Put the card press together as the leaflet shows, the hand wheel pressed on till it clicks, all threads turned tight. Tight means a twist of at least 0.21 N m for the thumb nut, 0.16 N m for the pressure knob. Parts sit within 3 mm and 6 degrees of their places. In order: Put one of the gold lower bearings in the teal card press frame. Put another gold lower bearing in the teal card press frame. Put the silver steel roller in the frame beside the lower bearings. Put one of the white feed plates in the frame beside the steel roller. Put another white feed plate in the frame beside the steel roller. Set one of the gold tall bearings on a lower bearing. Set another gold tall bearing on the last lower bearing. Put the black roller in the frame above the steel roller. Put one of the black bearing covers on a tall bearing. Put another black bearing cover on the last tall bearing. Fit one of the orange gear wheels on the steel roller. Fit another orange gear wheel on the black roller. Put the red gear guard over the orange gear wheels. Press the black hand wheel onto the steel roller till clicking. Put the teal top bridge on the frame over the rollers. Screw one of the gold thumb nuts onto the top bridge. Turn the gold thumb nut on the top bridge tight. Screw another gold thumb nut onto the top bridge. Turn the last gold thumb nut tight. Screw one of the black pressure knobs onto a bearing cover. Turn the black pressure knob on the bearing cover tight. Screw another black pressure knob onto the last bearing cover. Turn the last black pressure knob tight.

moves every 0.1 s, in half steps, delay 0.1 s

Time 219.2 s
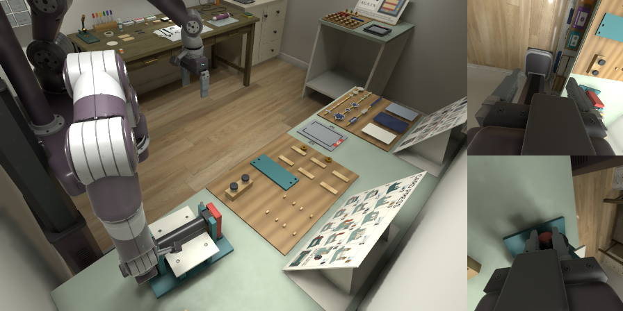C543 R445697339477591533448460575029e456574326 L472636475500600500570500429094e416540465

hold
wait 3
R501498504
R504498505
R506498508
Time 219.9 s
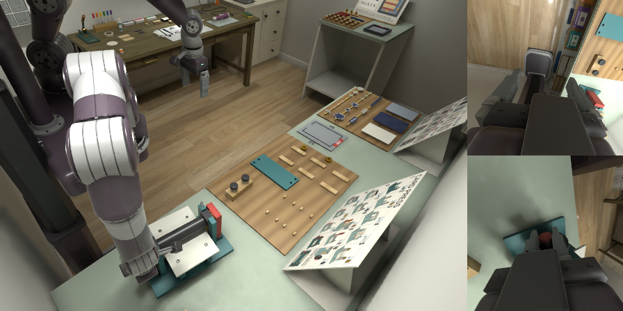C543 R445697339477591533447460575029e456574326 L472636475501600500570500429094e416540465

hold
R506498508
R509498509
R510498510
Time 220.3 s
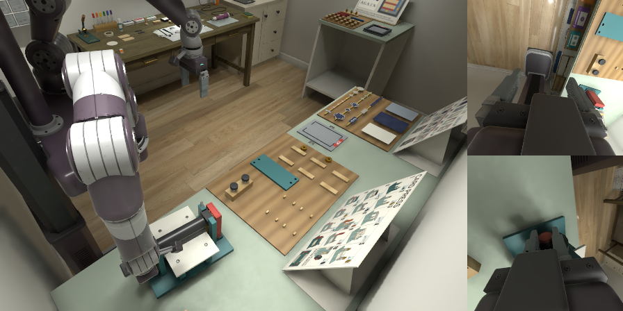C543 R445697339476592533447460575029e457574327 L472636475501600500570500429094e416540465

hold
hold
R510498510
hold
hold
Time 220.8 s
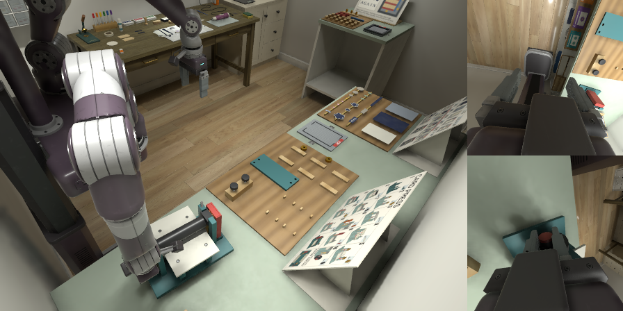C543 R445697339476592533447460575029e457574327 L472636475501600500570500429094e417540465

R511498512
hold
hold
hold
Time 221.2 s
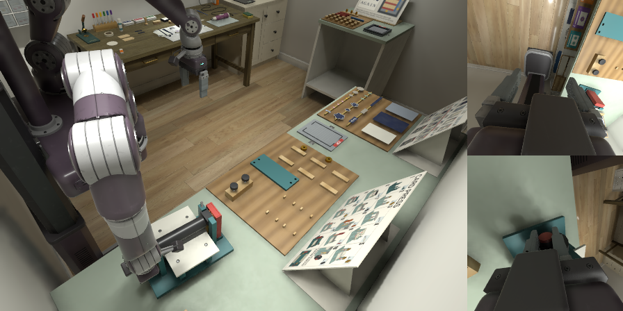C543 R445697339476592532447460575029e457574327 L472636475501600500570500429094e417541465

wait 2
R510498510
R506498508
R502498506
R498498501
R494498499
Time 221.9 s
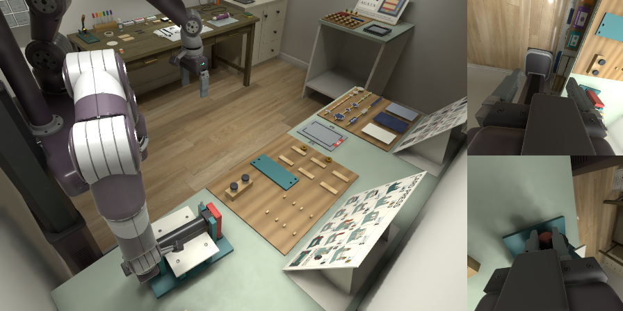C543 R445697339477591533447460575029e456574327 L473637476500600500570500429094e417540465

R492498499
R490498497
R493498497
hold
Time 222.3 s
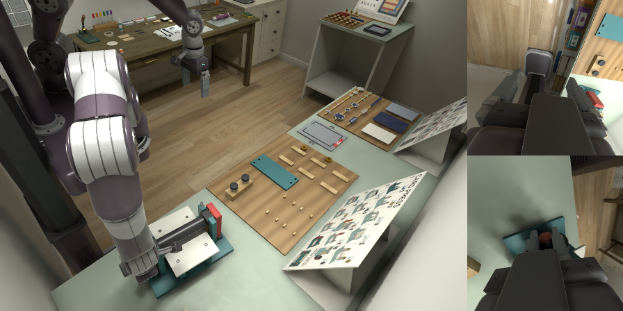C543 R444697339477592533448460575029e455574326 L473637476500600500570500429094e416540465

R497498500
hold
hold
hold
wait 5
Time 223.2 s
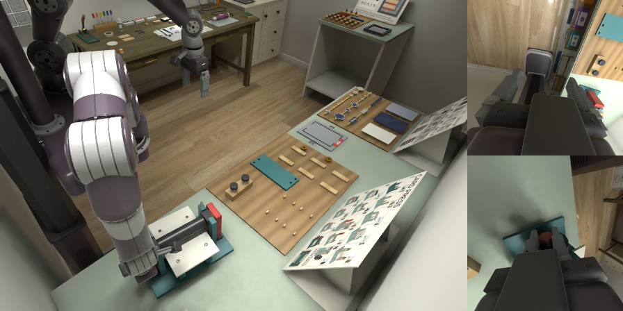C543 R444697339478591534448460575029e455574326 L473637476500600500570500429094e416540465

R501498502
R502498503
R505498504
R508498507
hold
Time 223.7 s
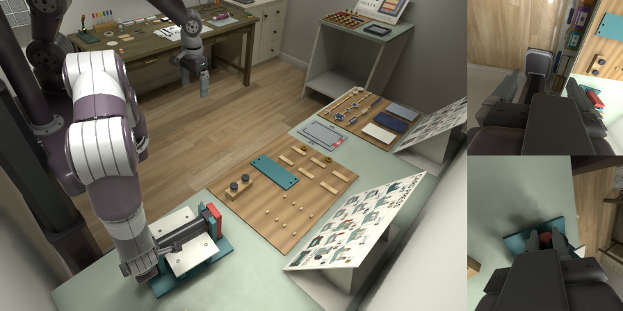C543 R445697339477591533447460575029e456574326 L472636475501600500570500429094e416540465

R504500505500500500518
hold
hold
R500498503
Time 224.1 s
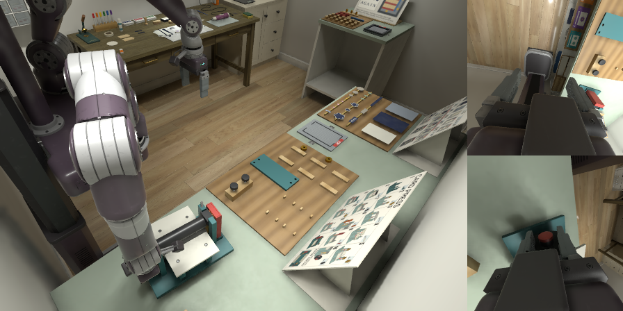C543 R446697340477591533447459575047e457574327 L472637475500600500570500429094e416540465

hold
hold
hold
hold
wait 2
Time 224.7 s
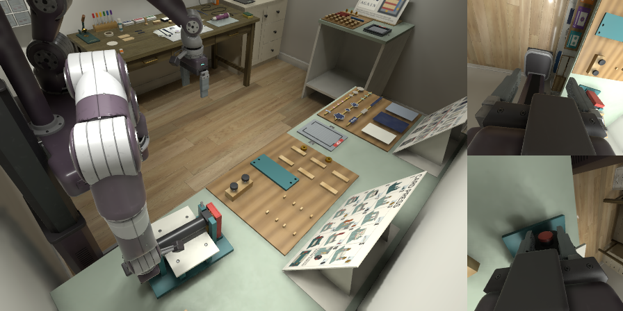C543 R446697340477591533448460575047e457574327 L472636475500600500570500429094e416540465

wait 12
R509460489
R520420476
R528404474
R531406482500496497500
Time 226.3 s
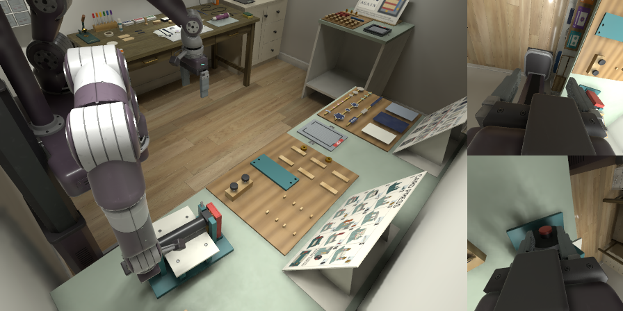C543 R448686336477591533448460575047e457562331 L472637475500600500570500429094e416540465

R545420507501486494500
R557440538501478492540
R565462562502474489540
R568478577502470486533
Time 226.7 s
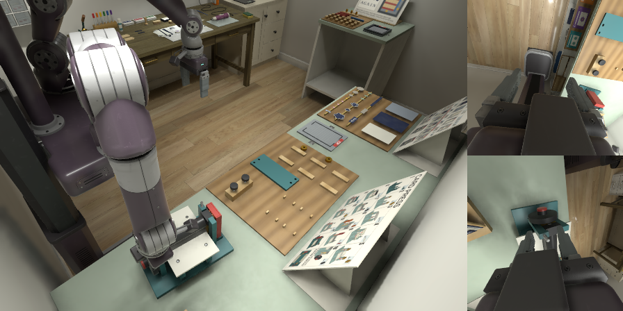C543 R460670340477593529437463568077e463549343 L472637475500600500570500429094e416540465

R568486579502470486500
R565486579502470486500
R566484581502468486500
R566484581501470484500
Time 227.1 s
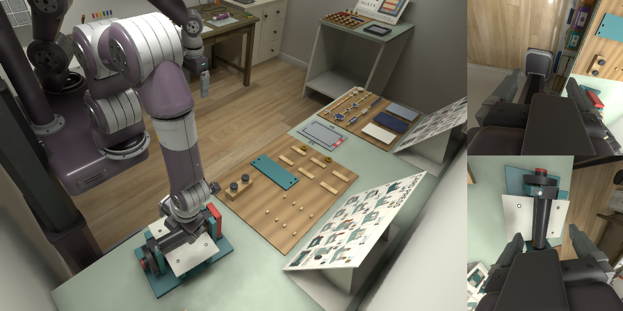C543 R475667357479595524419469551094e472545358 L473637476500600500570500429094e416540465

R566484581504470485500
R568486579504470485500
R568486579502470486500
R568488579502470486500
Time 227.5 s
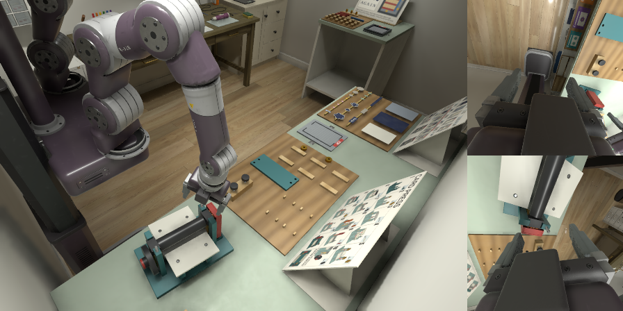C543 R490665374483597519407478530094e478543373 L473637476500600500570500429094e416540465

R567496578502468486500
R567506578502468486500
R565520576501468487500
R564532574499468488500
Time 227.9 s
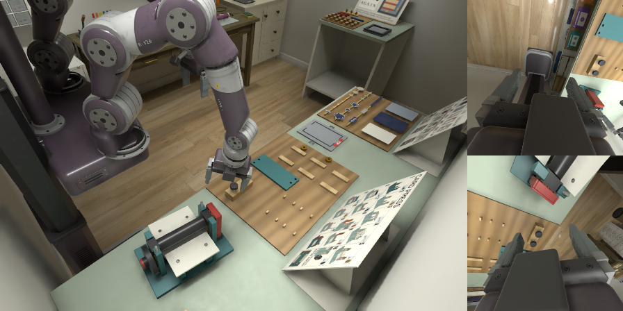C543 R505665391487598515401486507094e485546386 L473637476500600500570500429094e416540465

R563538573499468488500
R561538574499468488500
R561540574499468488500
R562538571497468490500
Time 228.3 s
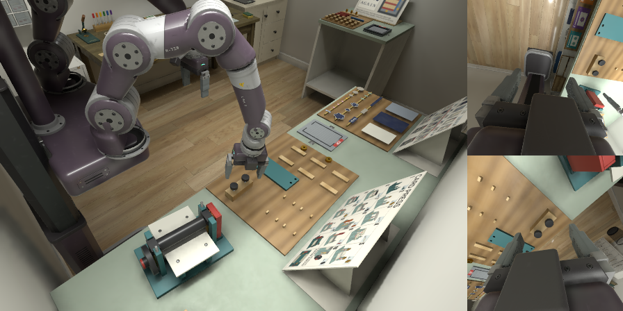C543 R521675409491599510402494479094e494556398 L473637476500600500570500429094e416540465

R562540571497468490500
R562540571499468491500
R562540571497468492500
R563540573496468491500
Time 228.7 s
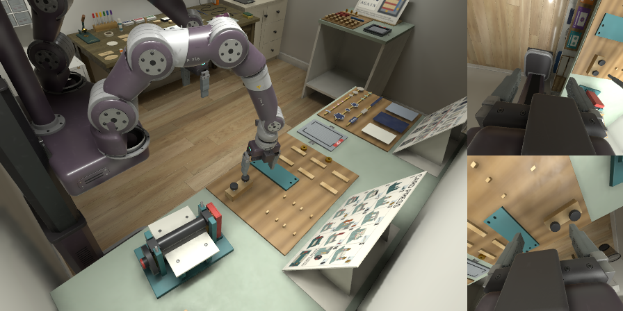C543 R533684423494600506409497459094e500570410 L473637476500600500570500429094e416540465

R563538573496466491500
R561536570496468491500
R552534561497472492500
R540526548498478494500
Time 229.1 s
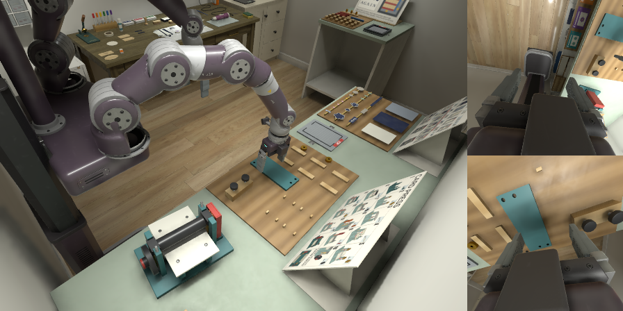C543 R547693439497600501421498438094e504587419 L473637476500600500570500429094e416540464

R522512526499488496500
hold
hold
R497498500500500497500
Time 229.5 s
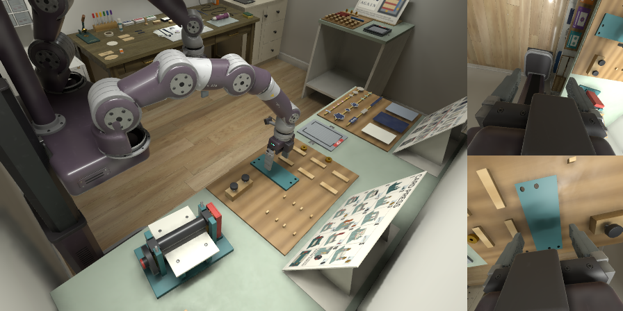C543 R551696444499600500426499432094e504591421 L473637476500600500570500429094e416540464

hold
R498498501
R498502501
R498526501
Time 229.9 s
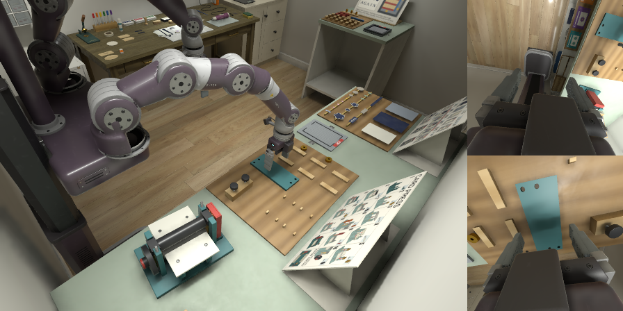C543 R551696444500600500426500432094e504592421 L473637476500600500570500429094e416540464

R500550503
R498552501
R498542501
R498530501
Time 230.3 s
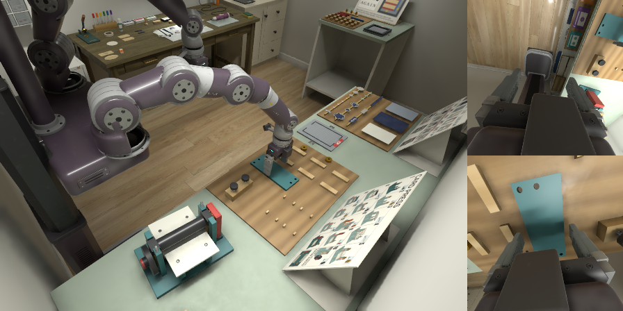C543 R551706444499600499426499432094e505603421 L473637476500600500570500429094e416540464

R497520500
R497510500
hold
hold
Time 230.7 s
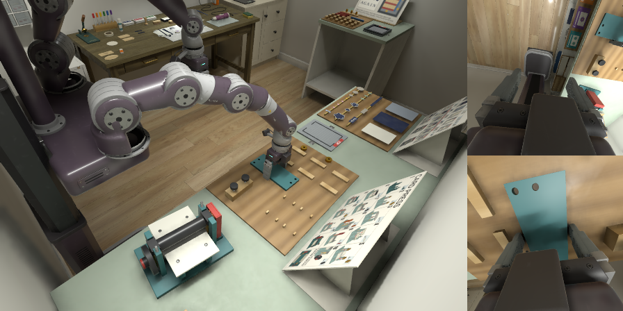C543 R551710444500600500426500432094e505606421 L473637476500600500570500429094e416540464

hold
hold
R497496500
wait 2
R496496501500500500460
R496496501500500500460
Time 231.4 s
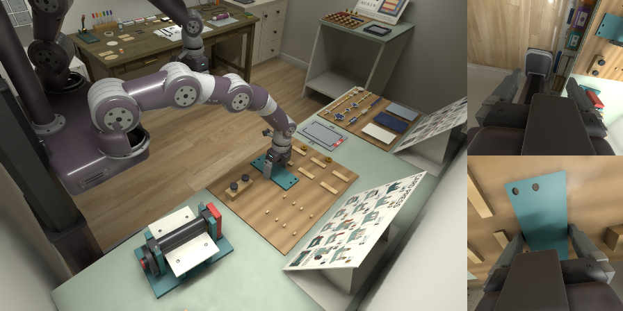C543 R551710444500600500426500432086e505606421 L473637476500600500570500429094e416540464

R497496500500500500460
R497496500502500499490
R497496500502500499490
R497498500500500500490
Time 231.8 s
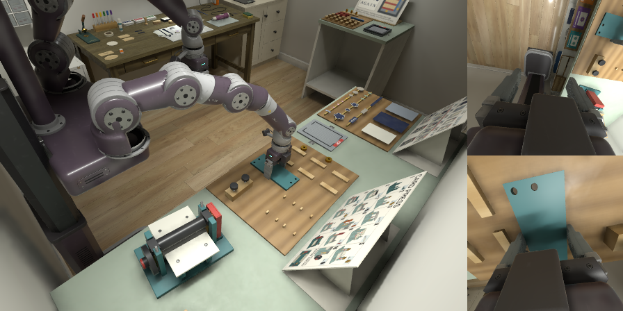C543 R551710444500600500426500432082e505605421 L473637476500600500570500429094e416540464

hold
hold
hold
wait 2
R492456499502498499500
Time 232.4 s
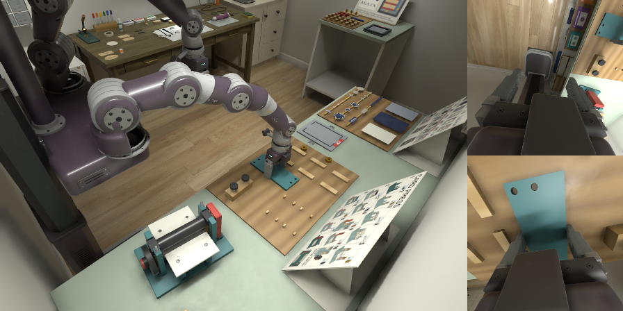C543 R551710444500600500426499432082e505606421 L473637476500600500570500429094e416540464

R481418494502492499500
R457414485500480500500
R426428473498468501500
R415440465498460501500
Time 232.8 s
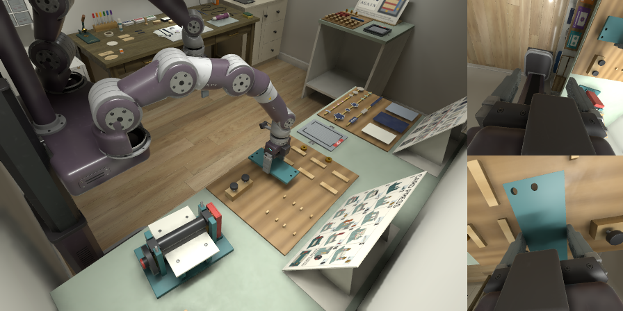C543 R545696442501600500434501425082e501583420 L473637476500600500570500429094e416540464

R413446459498458501500
R413454452500458503500
R417460447500460503500
R418464441498460501500
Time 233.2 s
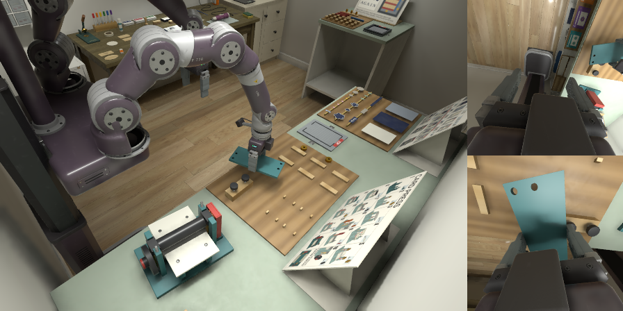C543 R524685430501600501465501406082e494565416 L473637476500600500570500429094e416540465

R419466440498460501500
R418466438498460501500
R415466438498460501500
R416466440498460501500
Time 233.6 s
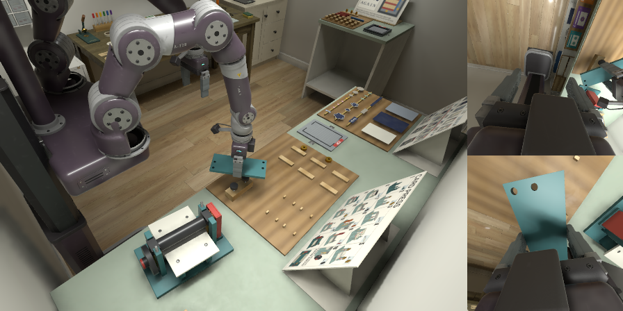C543 R507678417501600500496501400082e486554408 L473637476500600500570500429094e416540465

R418466438498458501500
R418466438498458501500
R418468438498460501500
R417468437498460501500
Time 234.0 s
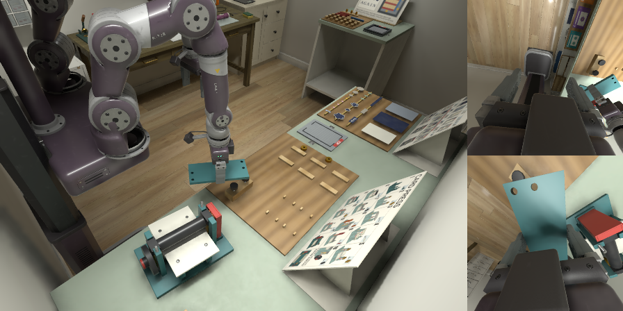C543 R492672405501600500524500403082e477545400 L473637476500600500570500429094e416540465

R417466437498460501500
R419468433497464502500
R427474427497470502500
R437482420498480501500
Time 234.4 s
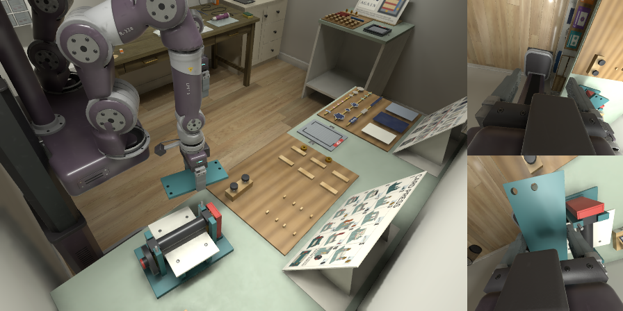C543 R474666391501600501551500414082e463539388 L473637476500600500570500429094e416540465

R446488416497490502500
R456492423497496502500
R467494438
R480494465496500501500
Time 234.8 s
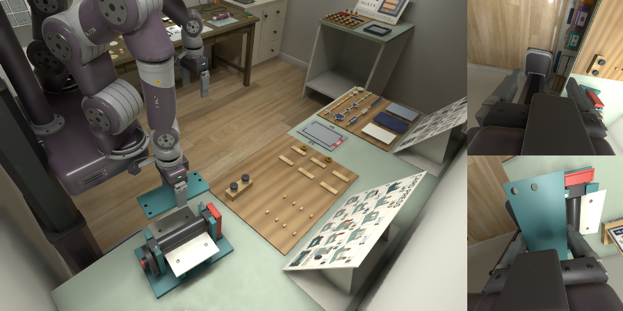C543 R463665373501600502557501418082e456538376 L473637475500600500570500429094e416540465

R492494489
hold
hold
R517496473
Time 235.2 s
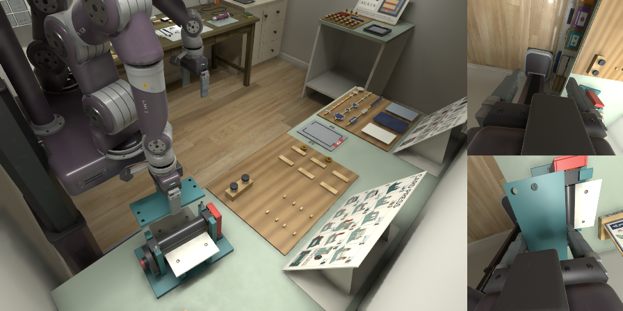C543 R462664371500600500557500418082e454537376 L472637476500600500570500429094e416540465

R537496446
R541500441
R537506446
R521516467
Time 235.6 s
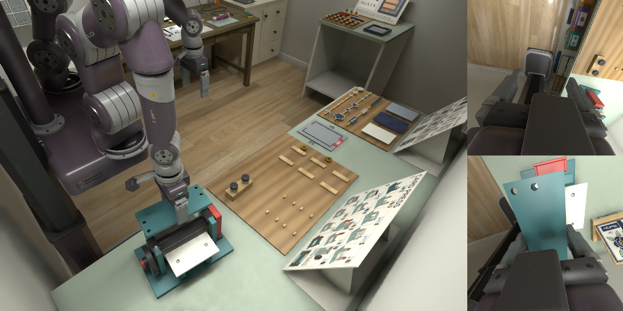C543 R470665361500600500557500418082e464538365 L473637475500600500570500429094e416540465

R506524488
R498514501
hold
hold
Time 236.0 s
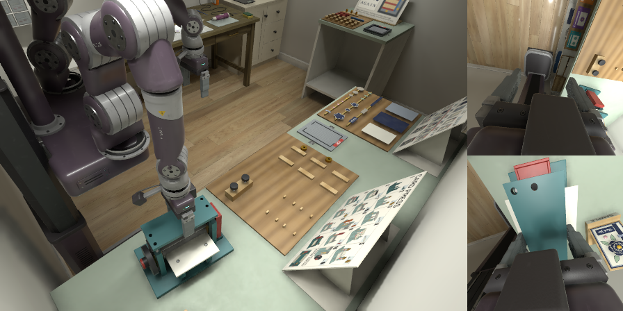C543 R472669358500600500557500418082e464542364 L472637476500600500570500429094e416540465

hold
hold
hold
R496496501
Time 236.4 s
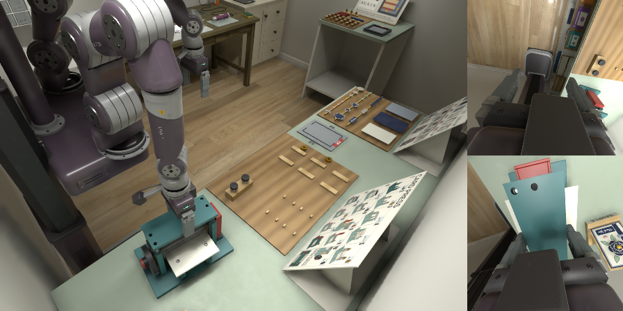C543 R472669358500600500557500418082e464542364 L473637475500600500570500429094e416540465

hold
hold
hold
hold
R497500502
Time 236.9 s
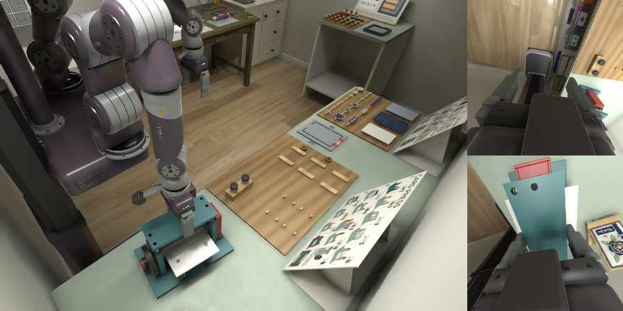C543 R472669358500600500557500418082e464542364 L473637476500600500570500429094e416540465

R497504502499502498500
R498504501
R497504502
R498506501
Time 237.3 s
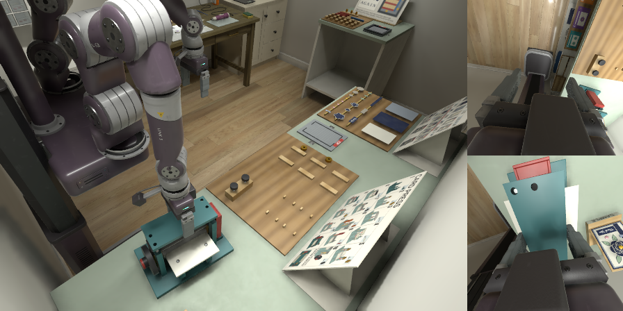C543 R472671358501600499556499417082e463544365 L473637476500600500570500429094e416540465

R498506501
R497506502
R496506501
R497506500
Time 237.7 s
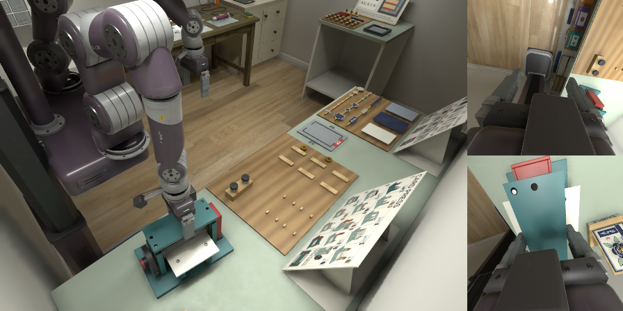C543 R472674358501600499557499418082e463547365 L473637476500600500570500429094e416540465

R498504501
R498504501
R498506501
R497506500
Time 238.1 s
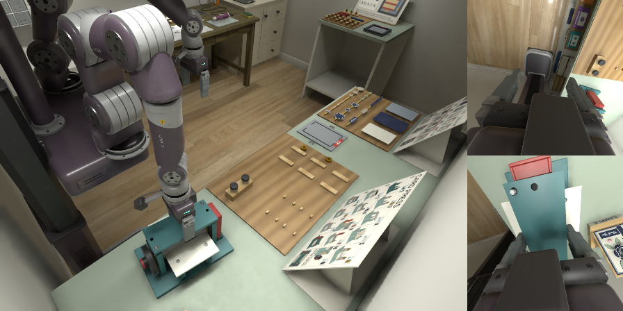C543 R472676358501600500557499418082e464549365 L473637476500600500570500429094e416540465

R497504500
hold
hold
R498496501
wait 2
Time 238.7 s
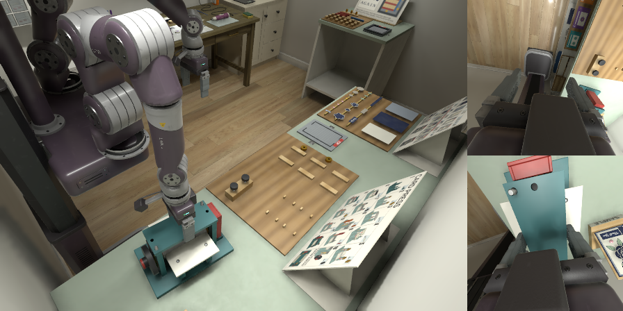C543 R472676358501600500557499418082e464549365 L473637476500600500570500429094e416540465

hold
R497496500
hold
R498498501500500500510
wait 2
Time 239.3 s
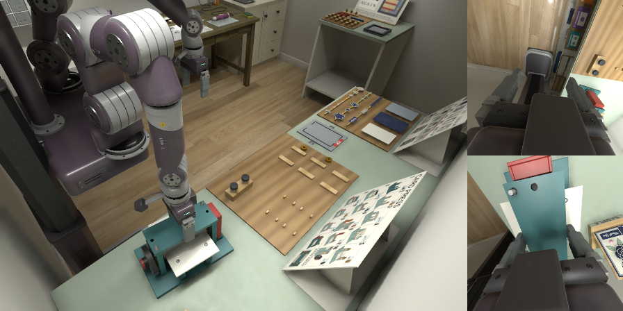C543 R472676358501600500557499418092e464549364 L473637476500600500570500429094e416540465

hold
R500478503
R503438508
R519436526500498500500
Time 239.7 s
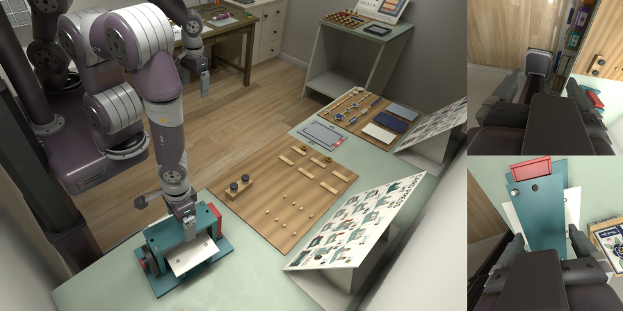C543 R473668360501600499557499418092e464543365 L473637476500600500570500429094e416540465

R546470553500496500500
R565504572502496499460
R569518578503496500460
R569522578503494500472
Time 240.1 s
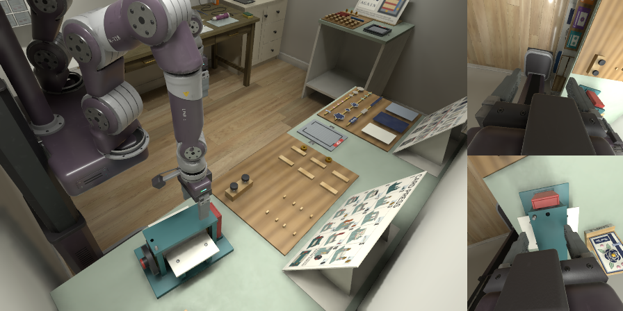C543 R485668372500600499559499419051e475541376 L473637476500600500570500429094e416540465

R571522580502494499500
R568522579502496499500
R567520578503496498500
R559520571503496498500
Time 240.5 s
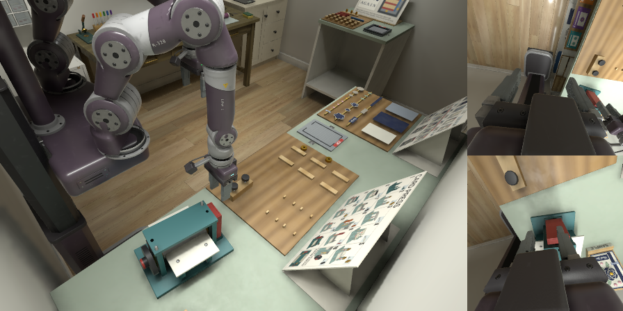C543 R503673391500600499562499422046e490545390 L473637476501600500570500429094e416540465

R547518557502496499500
R538516549
R537514550504496499500
R550516562
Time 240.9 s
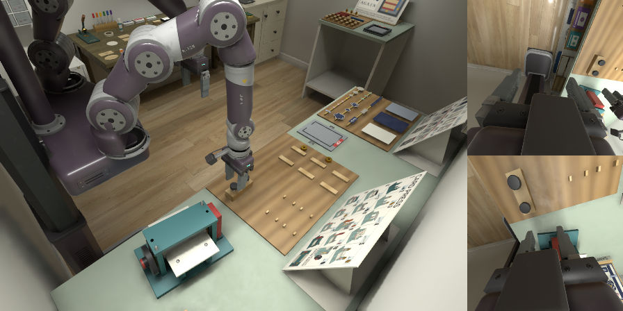C543 R512676401500600499564500423046e496550399 L473637476500600500570500429094e416540465

R563518573502496499500
R568518577502496499500
R569518578502496499500
R568518577502494499500
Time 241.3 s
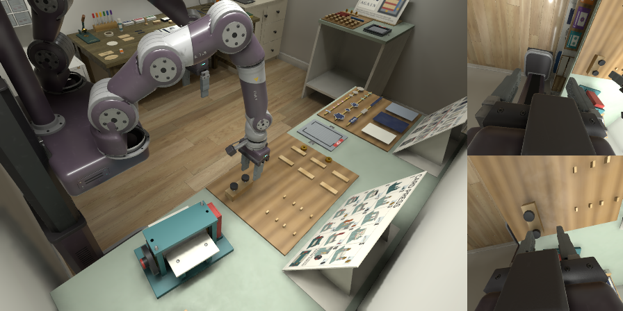C543 R527681417500600499566500425046e501559409 L473637476500600500570500429094e416540465

R568520577
R567518575502496499500
R567518575502494499500
R568522577
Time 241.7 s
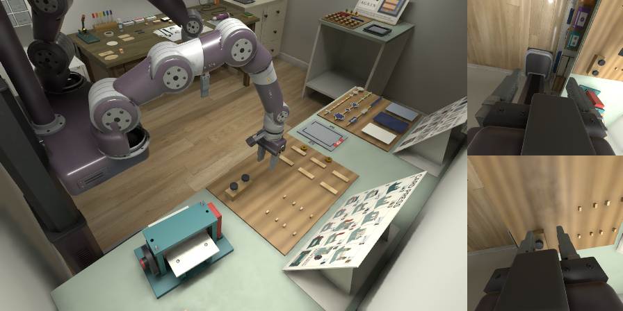C543 R543686434499600499569500428046e504572418 L473637476500600500570500429094e416540464

R562528568500496497500
R539542543
R516550518
R504532505
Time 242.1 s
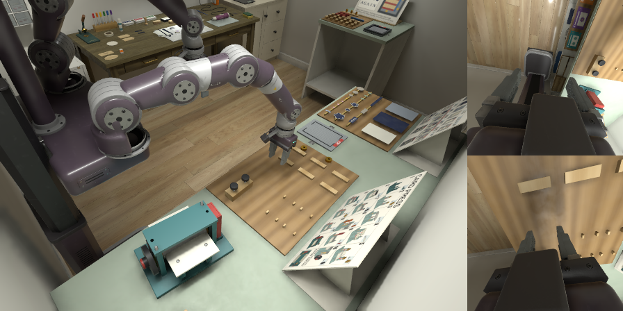C543 R552695444499600499570500429046e506589422 L473637476500600500570500429094e416540464

hold
R497498500502500499500
hold
hold
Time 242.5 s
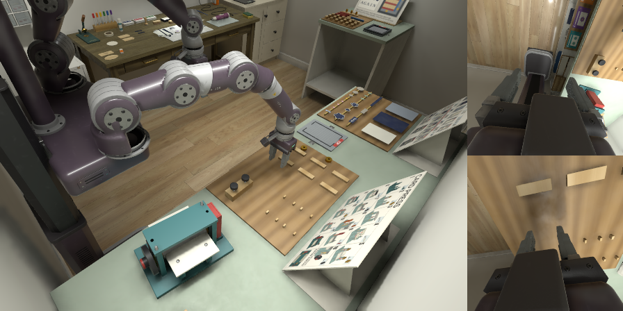C543 R552696444500600500570500429046e507590422 L473637476500600500570500429094e416540464

B501500500
B507500500
B518500500
B529500500
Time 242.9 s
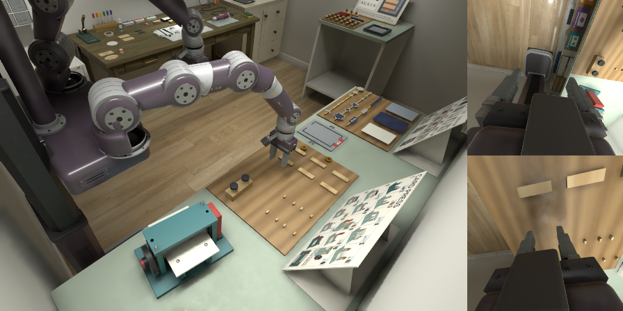C543 R554695446500600500570500429046e509591425 L474636477501600500570500429094e419540467

B539500501
B547500501
B552501500
B554501500
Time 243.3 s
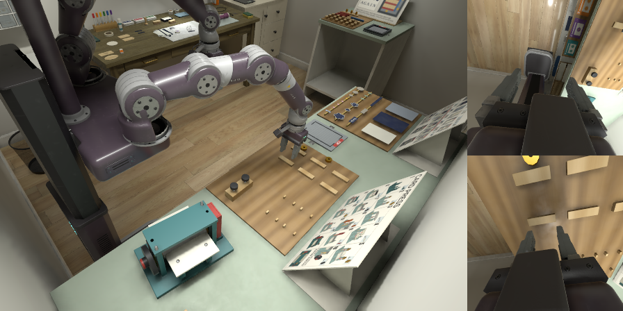C543 R570696461500600500570500429046e524591439 L490637493500600500570500429094e433540481

B552500501
B548500501
B542500500
B533500500
